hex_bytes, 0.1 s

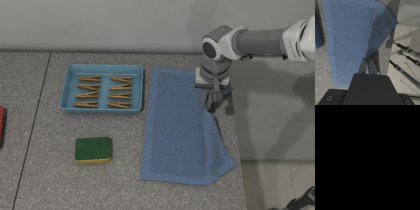R 142 796 532, 0 100 0, 100 0 -7, 6. Camera 884, 1 83 55, 100 -1 0

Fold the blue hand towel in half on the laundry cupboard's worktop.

80070F814800800800E98
